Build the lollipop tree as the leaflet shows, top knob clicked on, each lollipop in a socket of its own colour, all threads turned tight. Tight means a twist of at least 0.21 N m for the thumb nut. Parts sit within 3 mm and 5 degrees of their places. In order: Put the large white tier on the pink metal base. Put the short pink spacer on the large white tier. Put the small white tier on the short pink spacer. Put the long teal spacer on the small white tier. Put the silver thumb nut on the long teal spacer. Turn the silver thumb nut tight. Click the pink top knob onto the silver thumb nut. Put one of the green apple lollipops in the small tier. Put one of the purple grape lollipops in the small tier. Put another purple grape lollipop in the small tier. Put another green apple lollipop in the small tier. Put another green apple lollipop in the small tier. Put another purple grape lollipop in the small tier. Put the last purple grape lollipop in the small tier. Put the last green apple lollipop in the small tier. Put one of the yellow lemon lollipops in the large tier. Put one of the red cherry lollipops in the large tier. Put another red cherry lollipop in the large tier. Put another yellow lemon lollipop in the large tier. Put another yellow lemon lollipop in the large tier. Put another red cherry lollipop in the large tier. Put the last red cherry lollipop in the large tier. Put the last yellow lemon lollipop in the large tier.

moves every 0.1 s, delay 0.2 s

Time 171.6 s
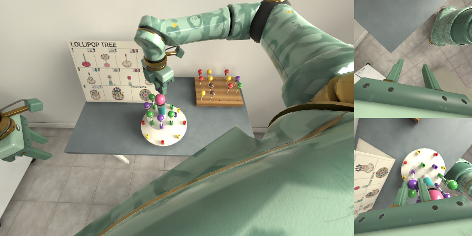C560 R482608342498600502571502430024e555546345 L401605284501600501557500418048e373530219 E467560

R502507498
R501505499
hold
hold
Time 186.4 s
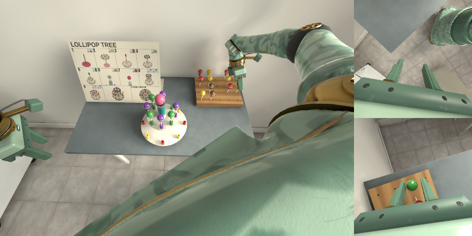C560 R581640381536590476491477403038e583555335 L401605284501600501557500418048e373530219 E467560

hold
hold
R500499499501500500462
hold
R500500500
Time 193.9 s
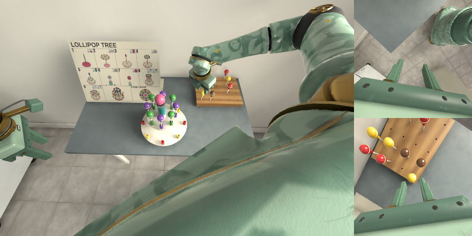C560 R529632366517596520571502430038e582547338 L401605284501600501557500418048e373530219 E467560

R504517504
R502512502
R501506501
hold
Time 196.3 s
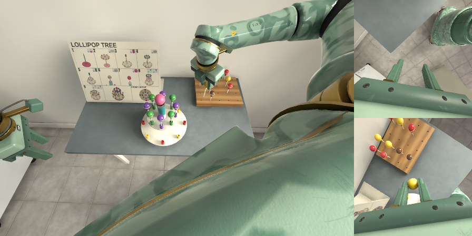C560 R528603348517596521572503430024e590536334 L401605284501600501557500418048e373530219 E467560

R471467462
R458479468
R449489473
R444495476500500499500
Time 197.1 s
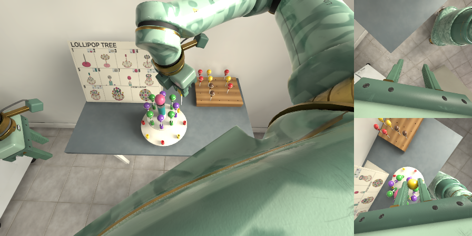C560 R497586323520596522572501430024e546529345 L401605284501600501557500418048e373530219 E467560

R446509480
R451522482e449520485
R464537486500500501500
R480551491
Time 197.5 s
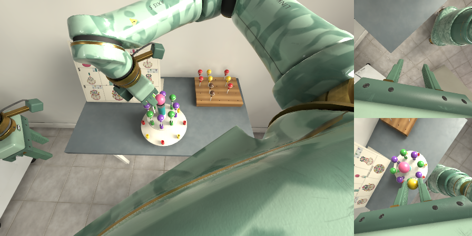C560 R474589314520596521572501430024e522532340 L401605284501600501557500418048e373530220 E467560

R491558496
R498560498
R500553499
R500538499e498520495
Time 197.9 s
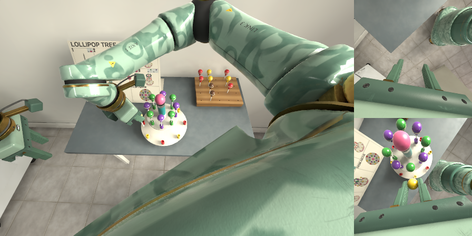C560 R466610311520596521571501430024e515546337 L401605284501600501557500418048e373530219 E467560

R500522499
R500510499
hold
hold
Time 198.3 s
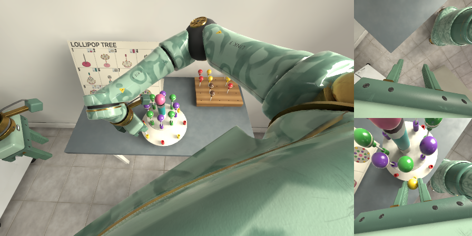C560 R466624311519596521571501430024e515553335 L401605284501600501557500418048e373530219 E467560

hold
R501500499
R501501499
R501503500
R500505500
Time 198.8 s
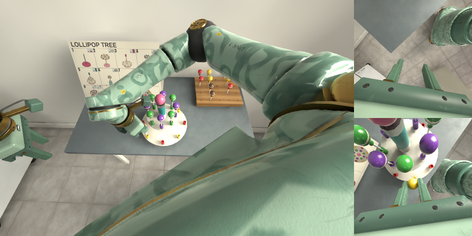C560 R466624311519596521571501430024e515553335 L401605284501600501557500418048e373530219 E467560

R500506500499500501500
R500506500
R500505500500500500500
R499505499500500499500
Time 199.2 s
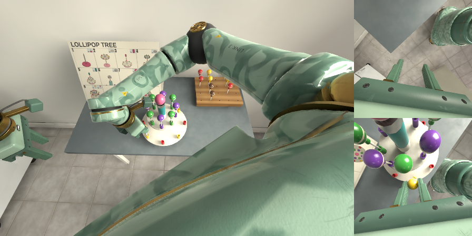C560 R466627311518596520571501430024e516554335 L401605284501600501557500418048e373530219 E467560

R499505499500500498500
R499505499
R499504499500500499500
R500504499
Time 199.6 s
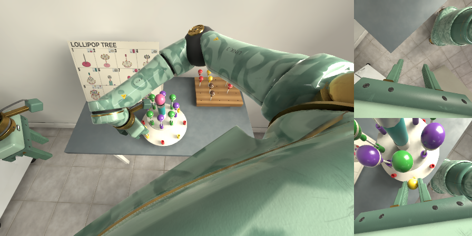C560 R465629311520596520571500430024e514556334 L401605284501600501557500418048e373530219 E467560

R500503499
hold
hold
R500500500500500500510
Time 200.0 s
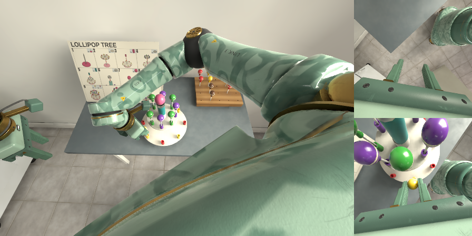C560 R465630311521596520571499430024e513556334 L401605284501600501557500418048e373530219 E467560

R500500500500500500508
hold
hold
R500498499
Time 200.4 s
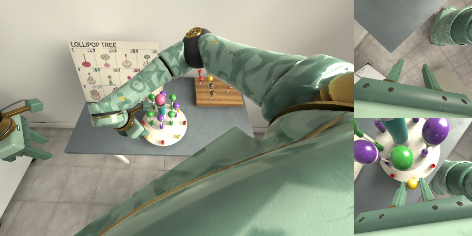C560 R465630311521596521571499430032e513556334 L401605284501600501557500418048e373530219 E467560

R499494498
R496484499
R491470502
R486460513
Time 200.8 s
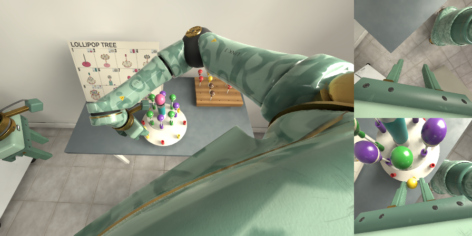C560 R464627311521596520571499430032e513554334 L401605284501600501557500418048e373530219 E467560

R481457528499501499500
R483459541498501499500
R489462547e507474506
R505468549498501499500e517479510
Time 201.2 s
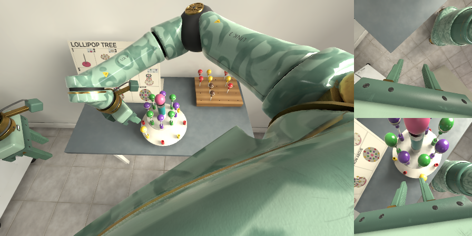C560 R458611321522596519571498429032e511542335 L401605284501600501557500418048e373530219 E467560

R525480547497501498500e529485514
R540489544497501498500e541491517
R548496542497501498500e546494516
R550499538497501498500
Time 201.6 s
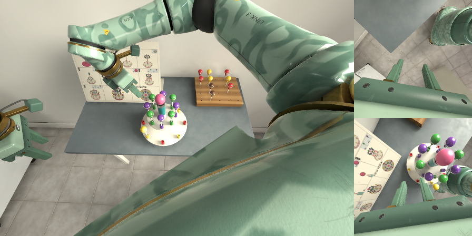C560 R466601341524596515570494429032e523535341 L401605284501600501557500418048e373530219 E467560

R551499538497501498500
R551500537497501498500
R551500537497502498500
R552500538497502498500
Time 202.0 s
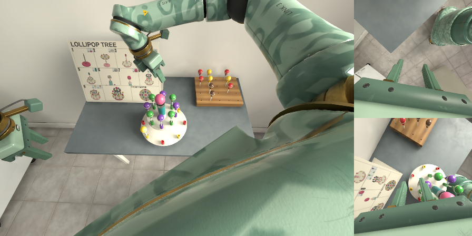C560 R486601358526596511569489428032e542532345 L401605284501600501557500418048e373530219 E467560

R551500537497501498500
R550502538497501498500
R549506537497501497500
R545517535498501497500
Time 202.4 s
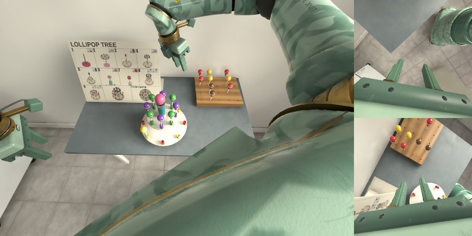C560 R508601374529596506567484428032e557531345 L401605284501600501557500418048e373530219 E467560

R537533531498501498500
R528546525
R519554520499500499500
R512550515
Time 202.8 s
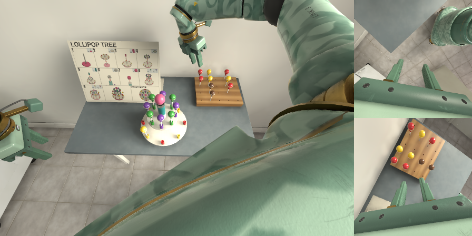C560 R524614388531595501566479427032e560538345 L401605284501600501557500418048e373530219 E467560

R506537509
R503523505501500500500
hold
R499502500
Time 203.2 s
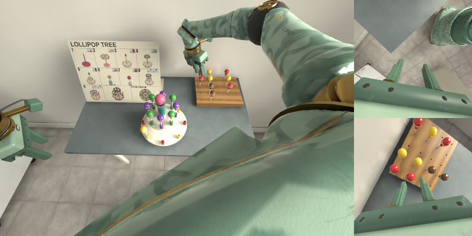C560 R528630393532595500565478427032e555548344 L401605284501600501557500418048e373530219 E467560

hold
hold
R501503500500500500506
R503508500
R505516500
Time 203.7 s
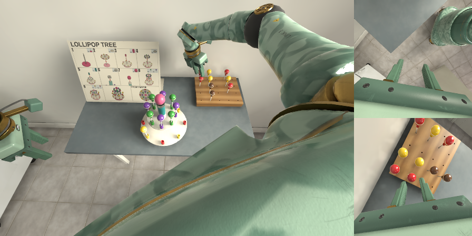C560 R527631393532595501565479427032e554549344 L401605284501600501557500418048e373530219 E467560

R507520500
R507517500
R505511500
R502506499
